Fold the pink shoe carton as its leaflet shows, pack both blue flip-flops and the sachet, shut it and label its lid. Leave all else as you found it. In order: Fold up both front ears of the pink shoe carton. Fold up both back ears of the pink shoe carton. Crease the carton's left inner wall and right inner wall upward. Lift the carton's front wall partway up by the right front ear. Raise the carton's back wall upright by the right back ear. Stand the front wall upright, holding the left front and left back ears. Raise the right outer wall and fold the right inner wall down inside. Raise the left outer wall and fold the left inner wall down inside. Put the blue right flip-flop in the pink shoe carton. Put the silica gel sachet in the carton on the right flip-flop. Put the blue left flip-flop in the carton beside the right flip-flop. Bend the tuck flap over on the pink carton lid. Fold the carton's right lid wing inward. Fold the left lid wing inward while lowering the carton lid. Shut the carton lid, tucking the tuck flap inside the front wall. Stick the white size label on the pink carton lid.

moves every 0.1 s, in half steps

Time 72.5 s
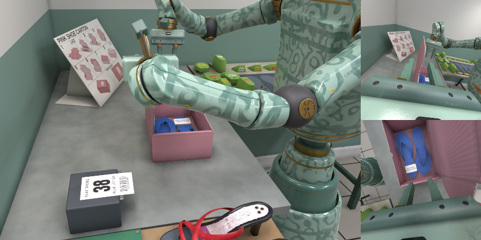C528 R494582500502595469402496482035e533560570 L486550425482511598598498519036e564562390

R443434574470498489500
R431432558468500491500
R413444535473502494500
R407466513483500497500
R439486502492500499500
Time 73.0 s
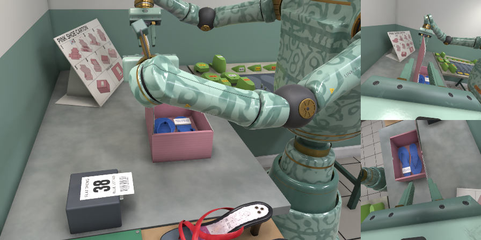C528 R473566516511582444402501481035e529550569 L486550426482511598598498519036e564562390

R479496497
hold
hold
hold
hold
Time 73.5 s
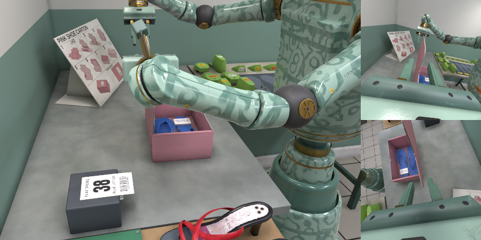C528 R470565516511582444402500481035e528548567 L486550425482511598598498519036e564562390

hold
hold
hold
R506520487500498502500 L504502534500498502500
R510542474 L505504566
R511552468 L498506575
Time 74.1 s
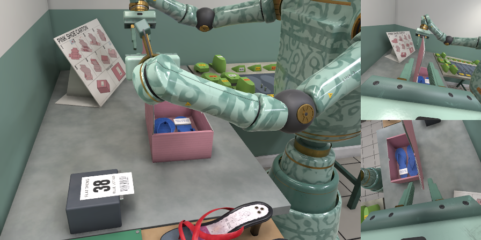C528 R471570513511582444402499481035e528552566 L486551432481510598598499520036e565566393

R509548468500500500488 L492504562500500500488
R507530479 L496502537
Re503514491 L500500512
hold
R502498500500500500477 L502498498500500502476
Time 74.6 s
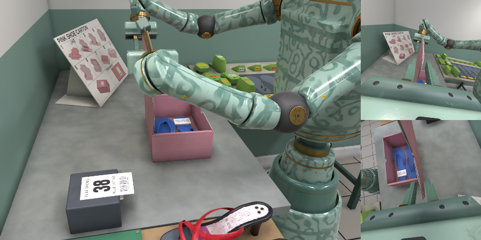C528 R472577508511582444402499481023e529557563 L485552441481510598598499520024e564569397

hold
L502500500500500500500
hold
L502500500499500504500
L511500502496500523500
L521502503491500546500
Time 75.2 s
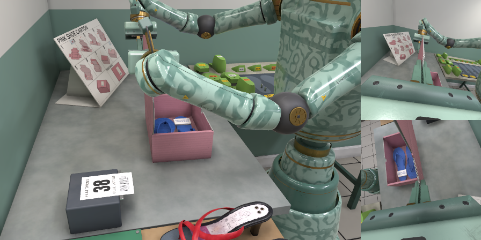C528 R472577508511582444402500481002e529557563 L485552441480510598598502519002e565570397

L529506505487500567500
L534512507483500582500
R500498502500500500500 L534520507482500590500
L532526507481500592500
L525532506483500592500e529548550
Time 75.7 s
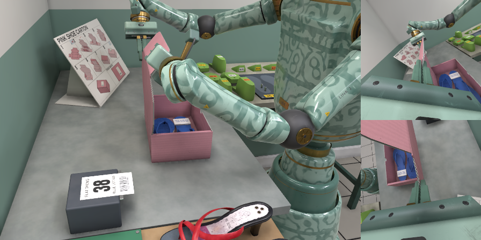C528 R472577508510582444402499480002e530558563 L493555442474508596574566515002e572583403

L521534505483500592500e523540555
L515536504482500590500e519530552
L509536503483500584500e512522547
L504532499487500571500e507514539
L500526500489500557500
